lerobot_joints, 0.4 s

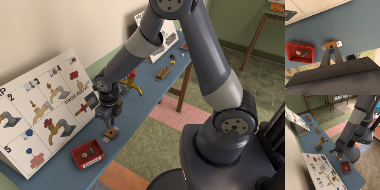R joints 19 42 101 0 37 11, 440 -128 62, 0 0 -100, -51 -86 0, 16. Torso joints 548. Camera 352 394 686, -4 -75 -66, -100 1 6
{"j1.pos": 18.8, "j2.pos": 42.3, "j3.pos": 101.0, "j4.pos": 0.3, "j5.pos": 36.5, "j6.pos": 11.4, "grip.pos": 15, "t1.pos": 548.4}

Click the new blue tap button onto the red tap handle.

{"j1.pos": 28.1, "j2.pos": 33.8, "j3.pos": 98.0, "j4.pos": 0.2, "j5.pos": 48.2, "j6.pos": 2.1, "grip.pos": 0, "t1.pos": 548.4}
